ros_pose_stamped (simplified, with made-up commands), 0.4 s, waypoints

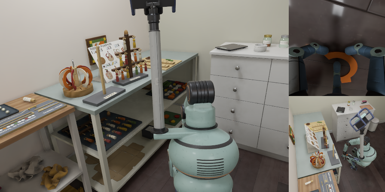R 325 13 11, -1 0 -100, 64 -77 -1, 41, tips 0 -29 132, 25 14 132, -24 14 133. Base. Camera -996 216 1283, 92 6 -40, 3 -100 -7
pose: {position: {x: 0.3245, y: 0.0128, z: 0.0110}, orientation: {x: -0.940, y: -0.342, z: 0.003, w: 0.002}}
gripper: {position: 0.0414}
thumb: {thumb_x: 0.0000, thumb_y: -0.0293, thumb_z: 0.1322}
index: {index_x: 0.0246, index_y: 0.0144, index_z: 0.1324}
middle: {middle_x: -0.0244, middle_y: 0.0144, middle_z: 0.1330}
base: {forward: 0.0000, left: 0.0000, turn_left: 0.000}

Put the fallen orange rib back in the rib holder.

pose: {position: {x: 0.3239, y: 0.0132, z: -0.0020}, orientation: {x: -0.940, y: -0.342, z: 0.003, w: 0.002}}
gripper: {position: 0.0417}
thumb: {thumb_x: 0.0000, thumb_y: -0.0292, thumb_z: 0.1319}
index: {index_x: 0.0248, index_y: 0.0146, index_z: 0.1326}
middle: {middle_x: -0.0247, middle_y: 0.0146, middle_z: 0.1331}
